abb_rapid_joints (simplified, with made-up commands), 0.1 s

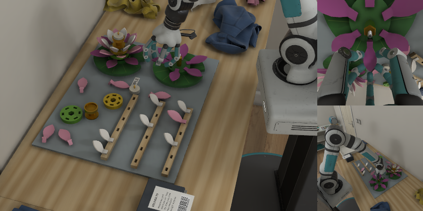R joints 27 20 125 28 26 -105, 505 -172 82, 28 9 -96, 56 79 24, 45, tips 0 -35 146, 33 -11 146, 11 16 146, -22 29 147, -18 -6 146. Torso joints 622. Base. Camera 488 1230 1246, 0 -71 -71, -100 -3 3
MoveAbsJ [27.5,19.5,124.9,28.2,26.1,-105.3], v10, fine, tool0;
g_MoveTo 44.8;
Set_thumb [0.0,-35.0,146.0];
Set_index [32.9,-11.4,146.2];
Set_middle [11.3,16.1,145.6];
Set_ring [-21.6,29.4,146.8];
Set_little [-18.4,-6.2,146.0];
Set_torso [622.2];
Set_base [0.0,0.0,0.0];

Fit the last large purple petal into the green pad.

MoveAbsJ [26.7,20.1,124.4,24.1,26.1,-100.9], v200, fine, tool0;
g_MoveTo 29.9;
Set_thumb [0.0,-31.2,145.1];
Set_index [28.2,-10.7,144.8];
Set_middle [9.3,12.1,143.6];
Set_ring [-20.9,28.8,146.8];
Set_little [-13.9,-6.3,144.0];
Set_base [-0.2,-0.2,0.0];
